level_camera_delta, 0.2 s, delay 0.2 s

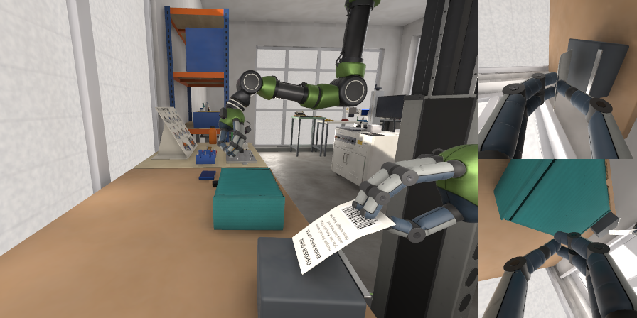R -24 127 658, -1 75 -67, 76 -43 -49, 0, tips 0 -4 144, 12 4 146, -12 5 146. L 162 122 255, -94 34 5, 34 94 -2, 0, tips 0 6 144, 12 -7 146, -12 -7 146. Base. Camera 271, 0 22 97, 100 -1 0

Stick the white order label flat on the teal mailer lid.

Rt500501499i500499500m500500500 L474484572500499500500t500492497i500508496m500509496 B500500500
